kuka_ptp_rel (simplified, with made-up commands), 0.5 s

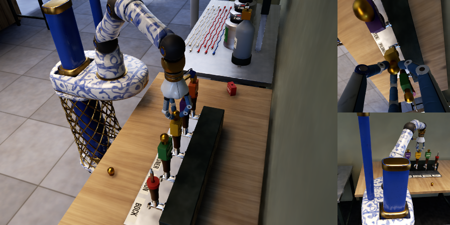R joints 38 40 2 61 -1 78 17, 521 -337 307, 1 1 -100, 60 -80 0, 23, tips 0 -20 146, 16 10 147, -17 10 146. Torso joints 571. Base. Camera 766 -1020 941, -28 70 -66, 94 34 -4

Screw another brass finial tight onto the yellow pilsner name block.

PTP_REL {A1 -6.41, A2 0.28, A3 -12.08, A4 0.33, A5 7.94, A6 0.12, A7 53.73}
GRIP(8.4)
